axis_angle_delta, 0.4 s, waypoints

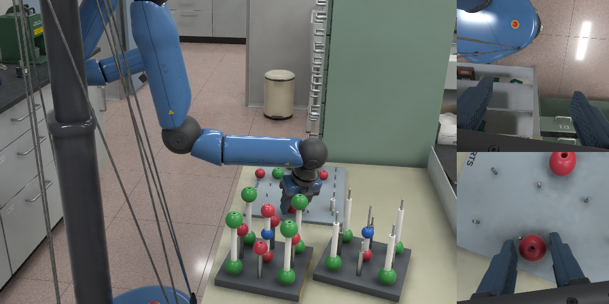R 427 -261 30, 0 44 -90, 100 -1 0, 41. L 196 216 148, 0 0 -100, 54 84 0, 94. Base. Camera -114 -1432 761, 27 87 -41, 96 -29 0

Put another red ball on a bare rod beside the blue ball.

right position: 0.0 0.0 0.0; gripper: 2.4
base: 0.0 0.0 0.0
